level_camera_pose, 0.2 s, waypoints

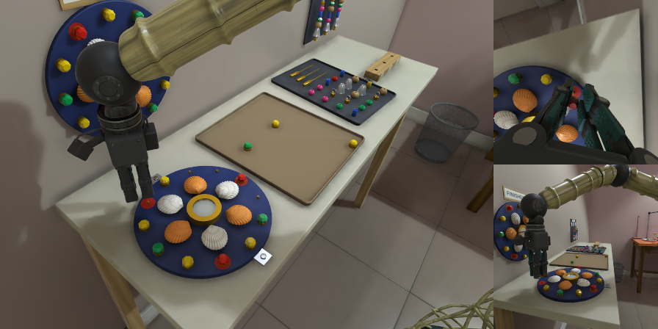R -177 460 414, 0 100 -1, -35 1 94, 18. Base. Camera 523, 4 69 73, 100 -6 0
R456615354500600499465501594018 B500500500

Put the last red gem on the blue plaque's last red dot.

R455618353500600499466501594000
